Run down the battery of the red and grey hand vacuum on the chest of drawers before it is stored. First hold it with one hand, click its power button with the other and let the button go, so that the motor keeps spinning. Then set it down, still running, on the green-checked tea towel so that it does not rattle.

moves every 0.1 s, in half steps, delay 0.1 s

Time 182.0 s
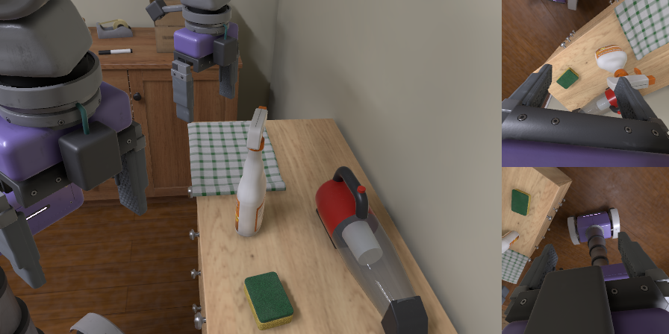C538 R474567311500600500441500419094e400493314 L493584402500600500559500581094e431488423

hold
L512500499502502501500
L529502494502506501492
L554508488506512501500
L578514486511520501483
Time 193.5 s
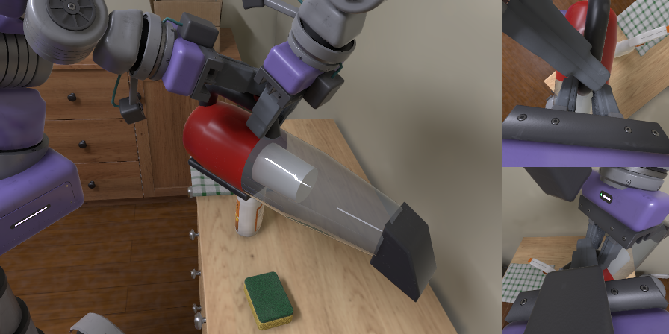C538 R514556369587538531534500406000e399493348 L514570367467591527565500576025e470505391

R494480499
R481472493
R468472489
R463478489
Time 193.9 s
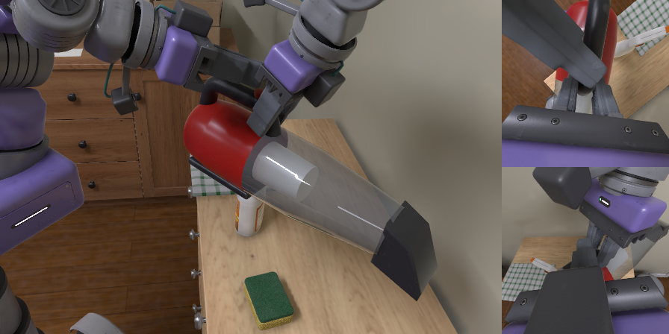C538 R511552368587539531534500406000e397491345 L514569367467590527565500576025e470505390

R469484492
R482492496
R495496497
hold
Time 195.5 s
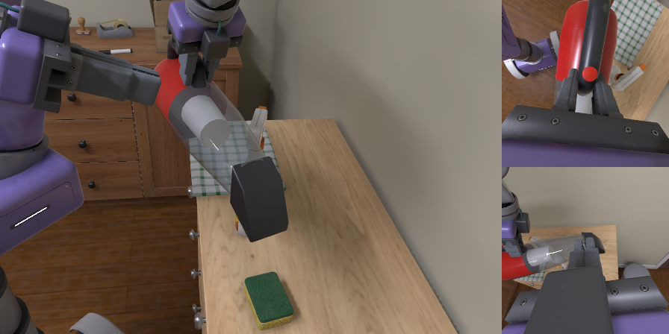C538 R484546343587539531534500406011e370483320 L487571405482591538590500543025e441489417

R500498500500500500540 L465514596500526500500
R500498500500500500540 L476522597500524500500
R498500499500500500540 L484528599500522500500
R500500500500500500532 L496532598500520500500
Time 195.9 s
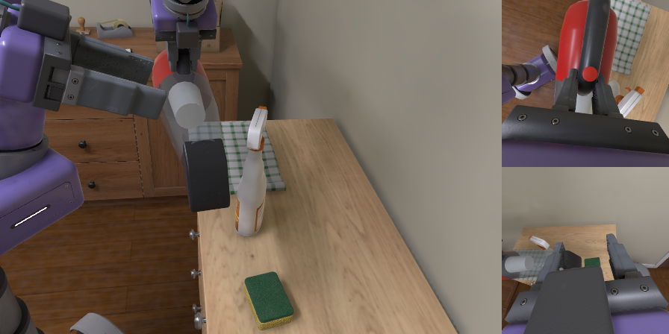C538 R484546344586540531534500406069e370483320 L480577426490591541597500524025e425488426

L507536596500520500500
L517542594498518499500
L521544592498518499500
L528546591500516500500
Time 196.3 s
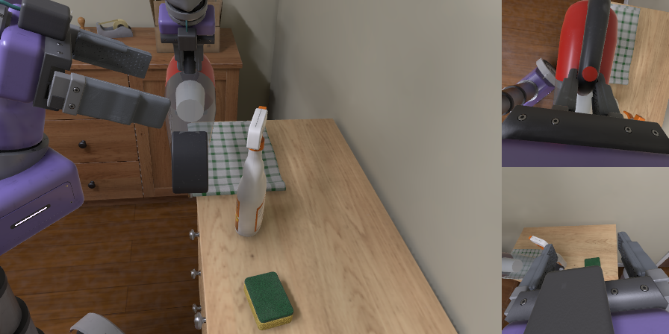C538 R485546344586540531534500406094e370483320 L481587447497591541600500508025e422488428

L533546589500516500500
L537548586500514500500
L539548585500514500500
L542548584500514500500
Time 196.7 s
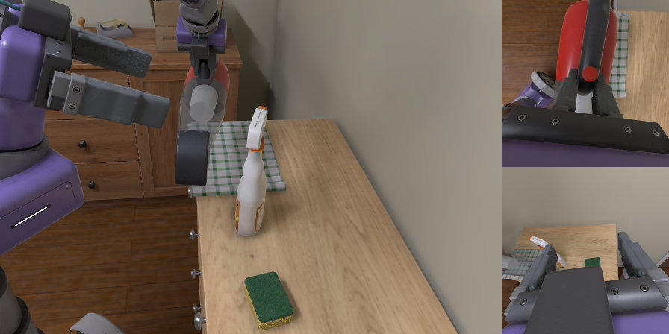C538 R485546344586540531534500406094e370483320 L487599467502591541600500495025e435490426

L543548582501512498500
L545550583503512499500
L545552581502512501500
L545556577500512500500
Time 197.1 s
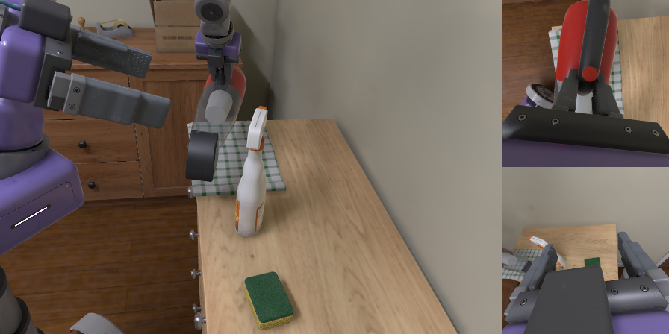C538 R485546344586540531534500406094e370483320 L496612485507591542599500485025e456499426

L544558574498512499500
L541564568498510499500
L536566559501508498500
L526560539
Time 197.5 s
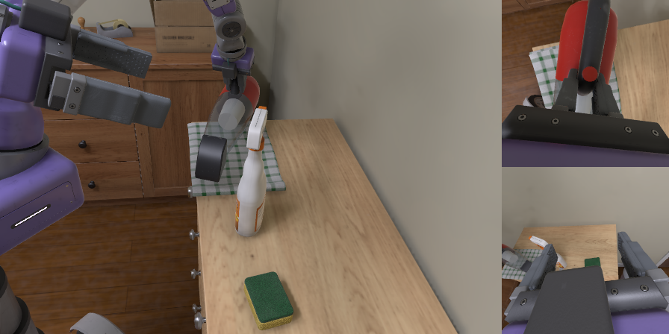C538 R485546344586540531534500406094e370483320 L504627501510591541597500476025e466514438

L517546519498502499500
L510530507
L504516506
L500504504
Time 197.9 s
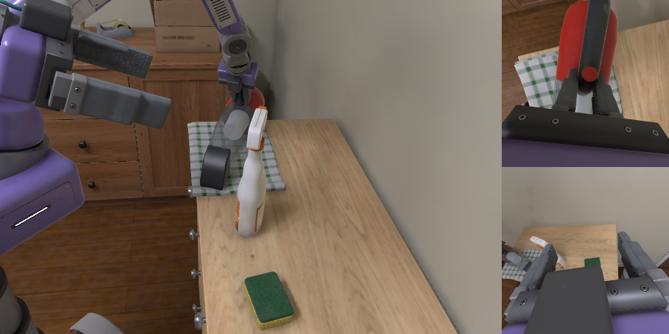C538 R485546344586540531534500406094e370483320 L507637505511591539597500474025e471525444

hold
L501502498
hold
hold
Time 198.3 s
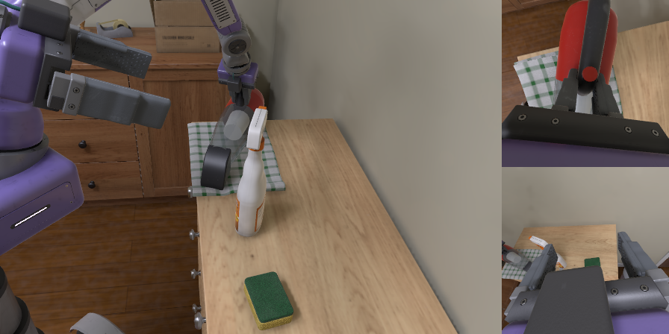C538 R485546344586540531534500406094e370483320 L507637505511591539597499474025e470526445

hold
L500500500
hold
hold
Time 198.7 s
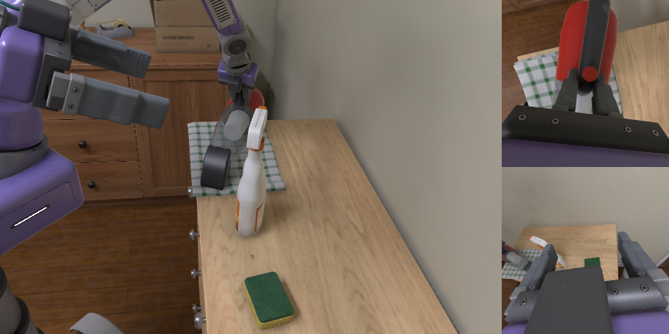C538 R484546344586540531534500406094e370483320 L507637505511591540597499474025e471526445

hold
hold
hold
hold
hold
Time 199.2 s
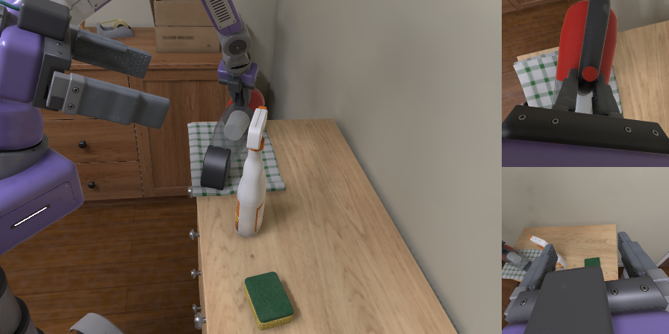C538 R484546344586540531534500406094e370483320 L507637505511591540597499474025e471526445

hold
L501494498498500499500
hold
L501496498
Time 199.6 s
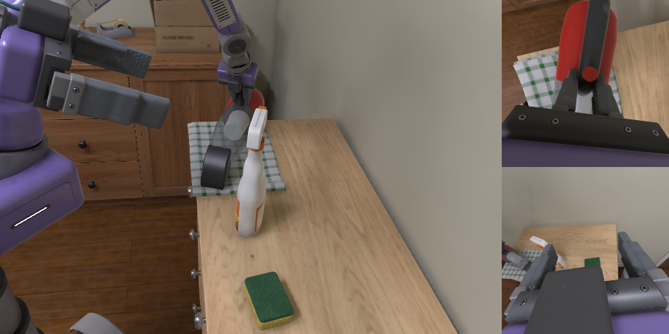C538 R485546344586540531534500406094e370483320 L507637505512591539597499474025e470525445

hold
L499494497
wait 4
L499494497
hold
hold
hold
L498500499500500500515
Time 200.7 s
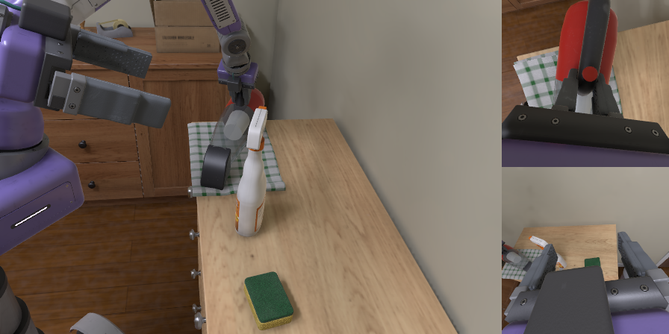C538 R485546344586540531534500406094e370483320 L507637505512591540597499474025e470525445

hold
hold
hold
L499498497
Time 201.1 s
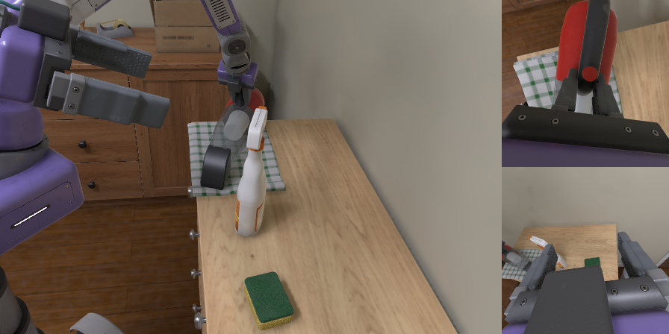C538 R485546344586540531534500406094e370483320 L507637505512591540597499474033e470525445

hold
L501498498502500501515
L500490496
L497474488502500501500
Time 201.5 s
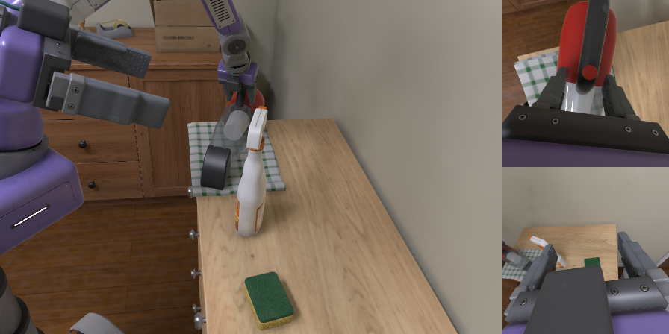C538 R484546344586540531534500406094e370483320 L507636505511591540597499474055e471525444

L493450481
L493430477500500500539
L493418477
L494416480
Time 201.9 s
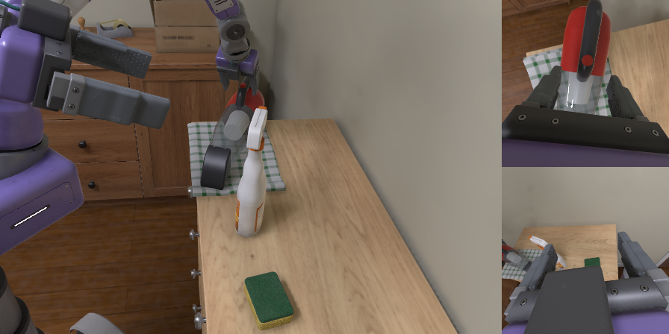C538 R484546344586539531534500406094e370483320 L506624501511591541597499474076e467517440

L494418484
L496430489
L498448495
L499468497
